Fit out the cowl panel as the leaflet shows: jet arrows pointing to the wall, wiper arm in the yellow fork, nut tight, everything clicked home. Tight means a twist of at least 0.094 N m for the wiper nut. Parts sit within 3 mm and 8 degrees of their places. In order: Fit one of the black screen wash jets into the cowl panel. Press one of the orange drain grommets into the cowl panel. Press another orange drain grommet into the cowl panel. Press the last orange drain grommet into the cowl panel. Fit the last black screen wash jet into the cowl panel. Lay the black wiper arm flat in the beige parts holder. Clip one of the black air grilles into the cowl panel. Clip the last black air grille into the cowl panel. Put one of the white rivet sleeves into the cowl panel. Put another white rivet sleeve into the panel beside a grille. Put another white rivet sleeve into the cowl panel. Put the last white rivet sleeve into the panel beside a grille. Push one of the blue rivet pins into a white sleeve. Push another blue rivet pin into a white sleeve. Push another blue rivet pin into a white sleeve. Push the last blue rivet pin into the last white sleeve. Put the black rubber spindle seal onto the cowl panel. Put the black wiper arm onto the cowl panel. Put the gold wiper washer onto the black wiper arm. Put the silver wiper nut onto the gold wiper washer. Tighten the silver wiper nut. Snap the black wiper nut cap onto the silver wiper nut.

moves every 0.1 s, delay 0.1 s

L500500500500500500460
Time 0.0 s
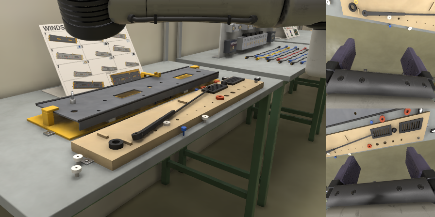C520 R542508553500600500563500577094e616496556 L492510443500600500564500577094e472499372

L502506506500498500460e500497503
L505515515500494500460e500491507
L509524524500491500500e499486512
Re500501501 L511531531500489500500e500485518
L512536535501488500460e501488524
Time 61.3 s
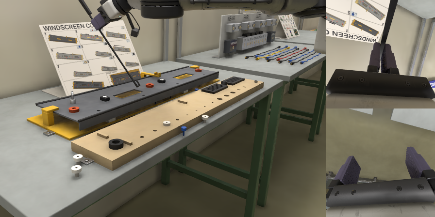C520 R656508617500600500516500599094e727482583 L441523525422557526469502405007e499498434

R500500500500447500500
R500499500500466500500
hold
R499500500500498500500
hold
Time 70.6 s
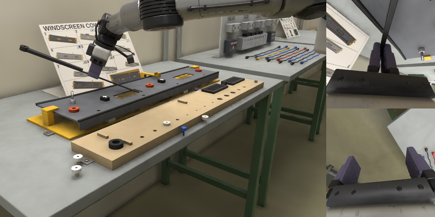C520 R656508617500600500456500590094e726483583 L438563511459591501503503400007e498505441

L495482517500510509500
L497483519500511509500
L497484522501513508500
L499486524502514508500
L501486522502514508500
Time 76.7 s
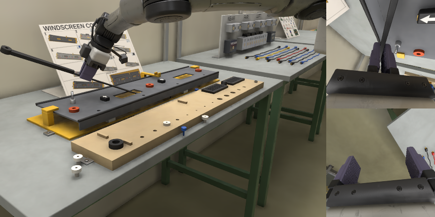C520 R656508617500600500456500590094e726483583 L438564492453588504538525411007e501499424

L513514508503500495500
L515512509502500495500
L515512509503500495500
L515513508503500495500
L514512508503500496500
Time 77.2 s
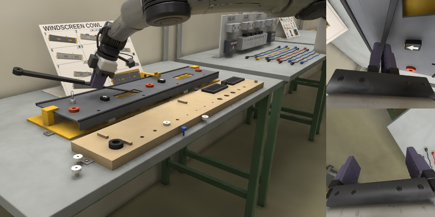C520 R656508617500600500456500590094e726483583 L446572496463592510541526413007e501500425

L512508506502500497500
L509504504
L507502503
L507502503500501500500
L507502503500501499500
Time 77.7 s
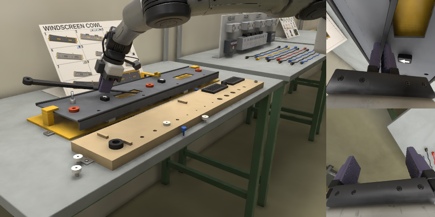C520 R656508617500600500456500590094e726483583 L451575499466593512542527413007e501501425

L507502502
L507502502500500499500
L507502502
L507501503501501500500
L507501503501501500500
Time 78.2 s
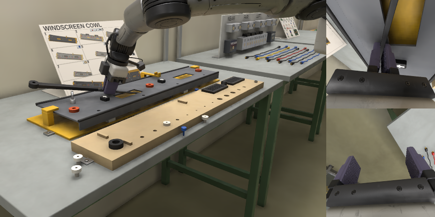C520 R656508617500600500456500590094e726483583 L454576500468594513542526413007e501501425

L508502502500501499500
L507502502500501499500
L504501502
hold
L496498498499501501500
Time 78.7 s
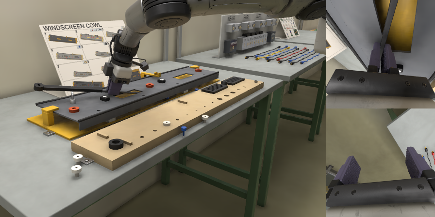C520 R656508617500600500456500590094e726483583 L457577501470594515542527413007e501501425

L491495496498501502500
L488494493498499503500
L488494492499497503500
L487494494499499503500
L486494498
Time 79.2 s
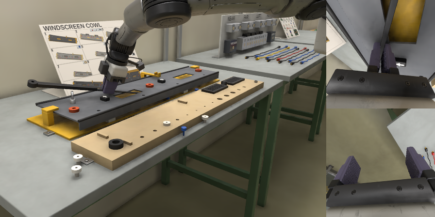C520 R656508617500600500456500590094e726483583 L452575498467594512542526413007e501500425

L486494499498500502500
L489494498498499503500
L498497498499498503500
L506501500500497502500
L507502503500500501500
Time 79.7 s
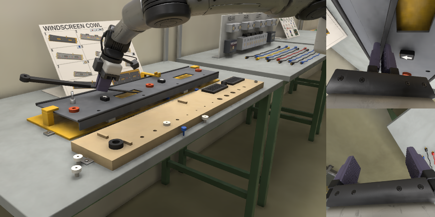C520 R656508617500600500456500590094e726483583 L449573498464593510544526414007e501501425

L503501505500504500500
L500500505499507500500
L499500506499507501500
L500500506500506501500
L500500507500506501500
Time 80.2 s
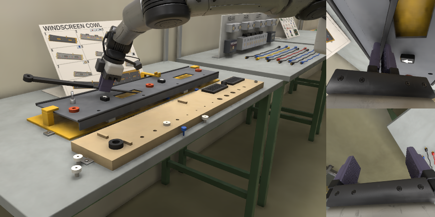C520 R656508617500600500456500590094e726483583 L450574500466593513536526411007e501501426

L501500506499506501500
L501500506499506501500
hold
hold
L501500496499499501500
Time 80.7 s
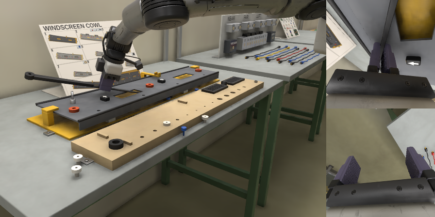C520 R656508617500600500456500590094e726483583 L450574503467593516530526408007e500502427

L500500493499495501500
L499499491499493501500
L498498491499492502500
L499498491499491502500
L500499492500492502500
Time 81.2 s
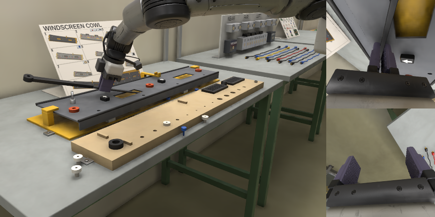C520 R656508617500600500456500590094e726483583 L450574499465593512539526412007e501501426

L500499495500495501500
L499499498499498501500
hold
hold
L502501500500499500500
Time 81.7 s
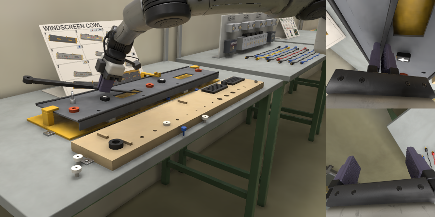C520 R656508617500600500456500590094e726483583 L450574498464593510545526414007e501501425

L504502500
L502501502500501500500
L498499504500504501500
L496498505499506501500
L496498505499506501500
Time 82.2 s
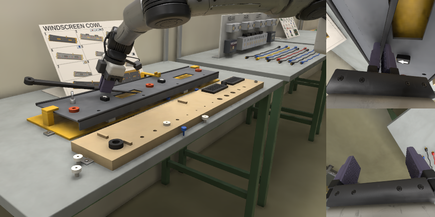C520 R656508617500600500456500590094e726483583 L451574499465593511541526413007e501501426

L496498505500506501500
L496498505500506501500
L496498505500506502500
L497498505499506502500
L497498505499506501500
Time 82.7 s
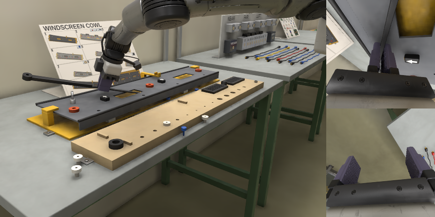C520 R656508617500600500456500590094e726483583 L449574501466593515532526409007e500502427

L498498505499506501500
L498498506500507501500
L499499505500507501500
L500499503499506501500
L501500500499503501500
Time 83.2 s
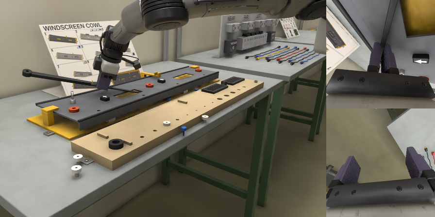C520 R656508617500600500456500590094e726483583 L448573504466592518524527407007e500503428

L503501495499499500500
L504501490499493499500
L506502488500489499500
L506502489500488500500
L506501489500488500500
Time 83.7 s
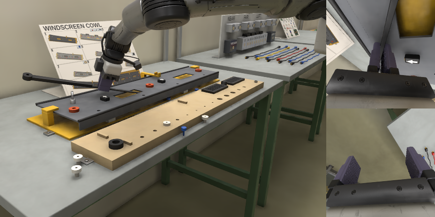C520 R656508617500600500456500590094e726483583 L450574501466593514535527410007e500502427

L504500490500488500500
L497495490499492502500
L488491489497498504500
L481487488497500505500
L480487488497500504500
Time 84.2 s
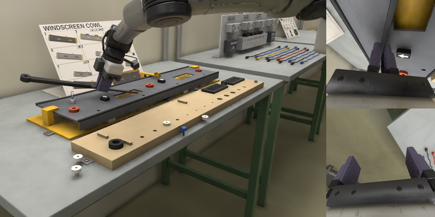C520 R656508617500600500456500590094e726483583 L447571495461592508545526415007e501500424

L482488489497500505500
L483487489497500505500
L483483490496500506500
L484479490495500507500
L485478491495500508500
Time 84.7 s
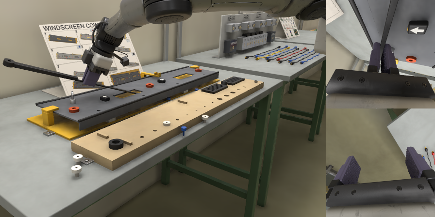C520 R656508617500600500456500590094e726483583 L439565490455589503543525413007e501499423

L486478491495500508500
L487479492495500508500
L487479492496500508500
L486482491497500505500
L485485490
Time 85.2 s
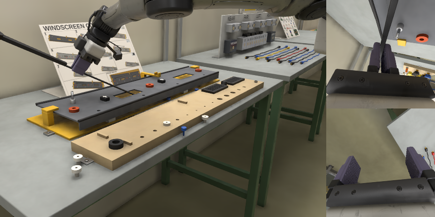C520 R656508617500600500456500590094e726483583 L432554485443582496540524411007e502497421

L489484493
L495482498
L499480500
L500481500
L500488500
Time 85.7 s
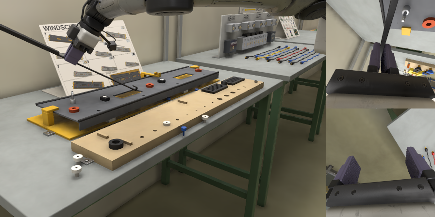C520 R656508617500600500456500590094e726483583 L428544483443582496540523411007e502495419

L500496500
hold
hold
R489506492499502502500
R477512483498505504500
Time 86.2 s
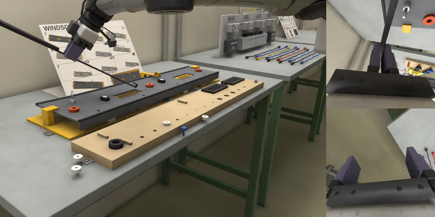C520 R654509616499600500457500590094e726484583 L428544483443582496540523411007e502495419

R465518475498507506500
R459521471497508507500
R456523468497508507500e482511505
R456523468497508507500
R456523467498508507500
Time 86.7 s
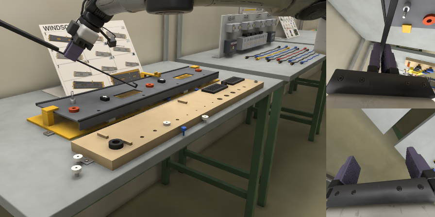C520 R636518603489599497469500595094e720489585 L428544483443582496540523411007e502495419

R455523467498508508500
R455523468498508508500
R455523469498508508500
R456523468498508508500e471514501
R456523468499509508500 Le500499500
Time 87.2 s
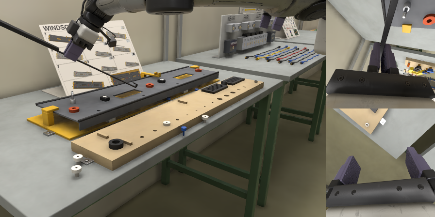C520 R611532585474596496485500599094e703498587 L428543483443582496540523411007e502494419

R455523469499509508500e468515499
R455525469499508508500
R456520469500508508500
R456522469500508508500
R455522469500508508500
